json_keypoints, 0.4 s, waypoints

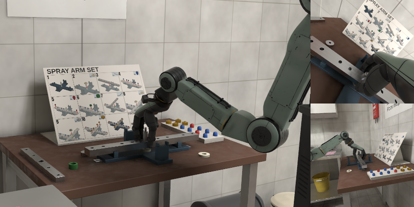R 495 387 46, 0 0 -100, 93 38 0, 34, tips 20 30 149, 31 83 150, 8 83 150, -14 52 67. Base. Camera -1057 664 487, 96 -19 -19, -19 -98 3
{"arm": {"points": [495.2, 387.2, 166.2, 470.1, 376.6, 46.3, 519.8, 396.9, 46.1], "thumb": [19.9, 30.3, 148.5], "index": [30.6, 83.0, 149.9], "middle": [8.2, 83.2, 149.8], "ring": [-13.7, 51.8, 67.0]}, "base": [0.0, 0.0, 0.000]}

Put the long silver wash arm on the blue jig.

{"arm": {"points": [494.1, 385.8, 157.4, 476.3, 379.0, 37.3, 512.7, 393.4, 37.5], "thumb": [21.9, 54.7, 141.0], "index": [29.2, 69.7, 146.4], "middle": [7.8, 70.3, 145.2], "ring": [-13.7, 51.8, 67.1]}}
